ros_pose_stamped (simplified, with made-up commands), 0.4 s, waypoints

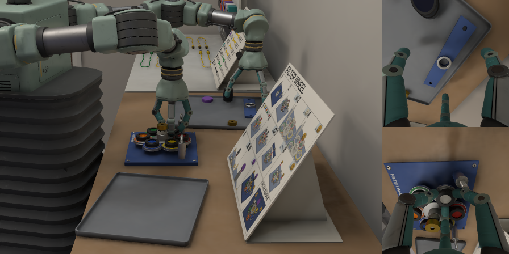R 429 59 46, 0 0 -100, 94 -33 0, 33, tips 0 -24 146, 21 12 145, -22 12 146. L 622 423 58, 0 0 -100, 40 92 0, 142, tips 0 82 146, 71 -41 147, -70 -41 146. Base. Camera 753 -1381 573, -17 93 -33, 98 19 1
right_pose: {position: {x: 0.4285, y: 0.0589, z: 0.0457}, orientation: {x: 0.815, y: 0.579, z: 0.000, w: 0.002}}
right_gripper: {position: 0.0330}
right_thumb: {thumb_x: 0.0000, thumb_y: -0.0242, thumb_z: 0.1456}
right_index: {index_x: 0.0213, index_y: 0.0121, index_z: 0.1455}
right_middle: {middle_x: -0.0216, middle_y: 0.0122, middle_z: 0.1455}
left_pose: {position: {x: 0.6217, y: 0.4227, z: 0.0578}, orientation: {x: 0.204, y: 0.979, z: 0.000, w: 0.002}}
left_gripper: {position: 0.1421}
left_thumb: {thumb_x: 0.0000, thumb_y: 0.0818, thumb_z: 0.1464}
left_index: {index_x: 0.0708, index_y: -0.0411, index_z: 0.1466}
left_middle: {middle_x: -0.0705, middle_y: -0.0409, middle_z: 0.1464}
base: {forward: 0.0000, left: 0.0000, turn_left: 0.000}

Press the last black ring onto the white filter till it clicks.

right_pose: {position: {x: 0.4285, y: 0.0593, z: 0.0515}, orientation: {x: 0.815, y: 0.579, z: 0.000, w: 0.002}}
right_gripper: {position: 0.0340}
right_thumb: {thumb_x: 0.0000, thumb_y: -0.0259, thumb_z: 0.1458}
right_index: {index_x: 0.0230, index_y: 0.0126, index_z: 0.1456}
right_middle: {middle_x: -0.0232, middle_y: 0.0128, middle_z: 0.1456}
left_pose: {position: {x: 0.6212, y: 0.4225, z: 0.0549}, orientation: {x: 0.204, y: 0.979, z: 0.000, w: 0.002}}
left_gripper: {position: 0.1215}
left_thumb: {thumb_x: 0.0000, thumb_y: 0.0681, thumb_z: 0.1466}
left_index: {index_x: 0.0591, index_y: -0.0338, index_z: 0.1469}
left_middle: {middle_x: -0.0578, middle_y: -0.0336, middle_z: 0.1466}
base: {forward: 0.0002, left: 0.0000, turn_left: 0.000}
